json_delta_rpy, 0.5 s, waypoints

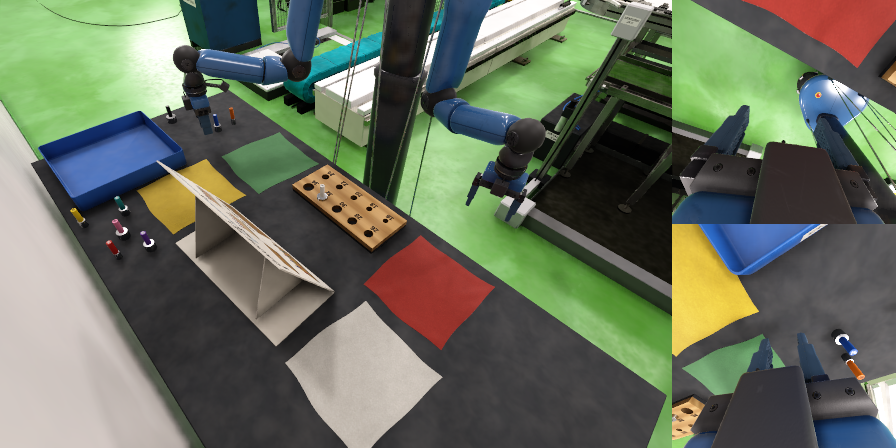R 362 -471 95, 0 0 -100, -54 -84 0, 37. L 250 440 122, 0 0 -100, 0 -100 0, 94. Base. Camera 1034 413 786, -58 -32 -75, -51 86 3

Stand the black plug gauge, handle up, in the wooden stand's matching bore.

{"right": {"position": {"x": -37.7, "y": -195.3, "z": -6.0}, "rotation": {"roll": -0.3, "pitch": 0.1, "yaw": -9.9}}, "left": {"position": {"x": -0.1, "y": -0.1, "z": 0.1}}, "base": {"forward": 0.0, "left": 0.1, "turn_left": 0.0}}
